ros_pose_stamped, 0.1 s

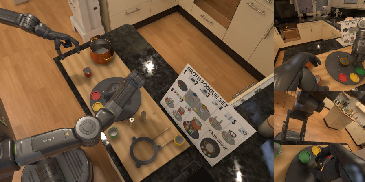R 519 -116 102, -1 1 -100, -77 64 1, 20, tips 16 28 125, 24 63 126, 6 63 126, -10 41 66, -21 39 59. L 442 170 246, 0 -53 -85, -100 0 0, 66, tips 15 -7 125, 24 -87 126, 6 -87 125, -10 -40 66, -22 -39 59. Base. Camera 310 -640 1074, 30 45 -84, 84 -55 0
right_pose: {position: {x: 0.5191, y: -0.1157, z: 0.1016}, orientation: {x: 0.422, y: -0.906, z: -0.005, w: 0.001}}
right_gripper: {position: 0.0202}
right_thumb: {thumb_x: 0.0159, thumb_y: 0.0275, thumb_z: 0.1247}
right_index: {index_x: 0.0242, index_y: 0.0628, index_z: 0.1257}
right_middle: {middle_x: 0.0063, middle_y: 0.0626, middle_z: 0.1257}
right_ring: {ring_x: -0.0097, ring_y: 0.0405, ring_z: 0.0659}
right_little: {little_x: -0.0214, little_y: 0.0394, little_z: 0.0594}
left_pose: {position: {x: 0.4416, y: 0.1703, z: 0.2456}, orientation: {x: 0.680, y: -0.679, z: 0.195, w: 0.195}}
left_gripper: {position: 0.0657}
left_thumb: {thumb_x: 0.0152, thumb_y: -0.0065, thumb_z: 0.1246}
left_index: {index_x: 0.0236, index_y: -0.0872, index_z: 0.1255}
left_middle: {middle_x: 0.0061, middle_y: -0.0873, middle_z: 0.1250}
left_ring: {ring_x: -0.0098, ring_y: -0.0399, ring_z: 0.0660}
left_little: {little_x: -0.0215, little_y: -0.0390, little_z: 0.0594}
base: {forward: 0.0000, left: 0.0000, turn_left: 0.000}

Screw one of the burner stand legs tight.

right_pose: {position: {x: 0.5202, y: -0.1170, z: 0.1016}, orientation: {x: 0.370, y: -0.929, z: -0.001, w: 0.000}}
right_gripper: {position: 0.0037}
right_thumb: {thumb_x: 0.0159, thumb_y: 0.0395, thumb_z: 0.1207}
right_index: {index_x: 0.0232, index_y: 0.0578, index_z: 0.1237}
right_middle: {middle_x: 0.0063, middle_y: 0.0576, middle_z: 0.1227}
right_ring: {ring_x: -0.0097, ring_y: 0.0405, ring_z: 0.0629}
right_little: {little_x: -0.0204, little_y: 0.0394, little_z: 0.0564}
left_pose: {position: {x: 0.4417, y: 0.1700, z: 0.2457}, orientation: {x: 0.680, y: -0.679, z: 0.195, w: 0.195}}
left_gripper: {position: 0.0660}
left_thumb: {thumb_x: 0.0154, thumb_y: -0.0062, thumb_z: 0.1246}
left_index: {index_x: 0.0235, index_y: -0.0876, index_z: 0.1255}
left_middle: {middle_x: 0.0061, middle_y: -0.0871, middle_z: 0.1253}
left_ring: {ring_x: -0.0098, ring_y: -0.0399, ring_z: 0.0661}
left_little: {little_x: -0.0214, little_y: -0.0390, little_z: 0.0595}
base: {forward: 0.0001, left: 0.0000, turn_left: 0.000}
